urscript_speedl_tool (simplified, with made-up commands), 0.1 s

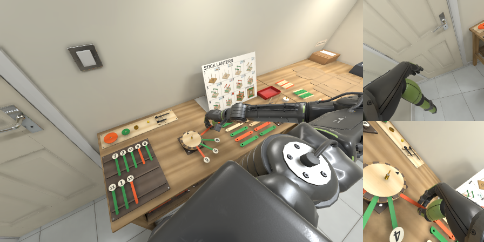R 155 566 471, 2 100 10, -65 -6 76, 5, tips 15 34 124, 24 54 125, 6 55 125, -10 43 56, -22 42 51. L -571 261 -174, 0 100 0, 66 0 -75, 96, tips 15 12 123, 21 -106 124, 4 -106 125, -13 -107 122, -28 -104 102. Base. Head -41 48. Camera 605, 0 74 67, 100 0 0

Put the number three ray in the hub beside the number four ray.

right: speedl(in_tool([0.006, 0.000, 0.019, 0.00, 0.00, 0.00]), a=5)
right: rq_move(255)
right: set_thumb([0.000, 0.000, 0.000])
right: set_index([0.000, 0.000, 0.000])
right: set_middle([0.000, 0.000, 0.000])
right: set_ring([0.000, 0.000, 0.000])
right: set_little([0.000, 0.000, 0.000])
left: speedl(in_tool([0.000, 0.000, 0.000, 0.00, 0.00, 0.00]), a=5)
left: rq_move(0)
left: set_thumb([0.000, 0.000, 0.000])
left: set_index([0.000, 0.000, 0.000])
left: set_middle([0.000, 0.000, 0.000])
left: set_ring([0.000, 0.000, 0.000])
left: set_little([0.000, 0.000, 0.000])
set_base([0.000, 0.000, 0.00])
set_head([0.00, 0.00])
